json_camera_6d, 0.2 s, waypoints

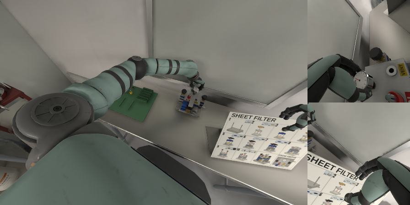R 468 70 365, 1 59 80, 53 -68 50, 43, tips 12 12 104, 18 67 105, 3 67 106. L 282 -84 688, -1 58 81, -98 17 -13, 35, tips 13 -15 104, 18 -64 105, 3 -62 105. Base. Head 33 54. Camera 673, 0 -59 -81
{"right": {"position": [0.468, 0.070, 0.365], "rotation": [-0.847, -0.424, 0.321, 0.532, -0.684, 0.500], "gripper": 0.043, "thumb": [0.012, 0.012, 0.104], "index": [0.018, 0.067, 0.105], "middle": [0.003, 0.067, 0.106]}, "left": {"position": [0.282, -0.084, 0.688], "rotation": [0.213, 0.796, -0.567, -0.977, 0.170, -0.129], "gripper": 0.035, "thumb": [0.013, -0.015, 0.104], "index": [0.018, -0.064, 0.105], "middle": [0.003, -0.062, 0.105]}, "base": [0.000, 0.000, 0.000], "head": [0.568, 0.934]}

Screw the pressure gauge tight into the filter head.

{"right": {"position": [0.468, 0.070, 0.364], "rotation": [-0.847, -0.423, 0.322, 0.532, -0.684, 0.499], "gripper": 0.043, "thumb": [0.013, 0.011, 0.104], "index": [0.018, 0.067, 0.105], "middle": [0.003, 0.067, 0.105]}, "left": {"position": [0.281, -0.083, 0.687], "rotation": [-0.056, 0.808, -0.587, -0.998, -0.043, 0.035], "gripper": 0.021, "thumb": [0.013, -0.022, 0.103], "index": [0.018, -0.056, 0.104], "middle": [0.004, -0.057, 0.104]}, "base": [0.000, 0.000, 0.000], "head": [0.567, 0.934]}
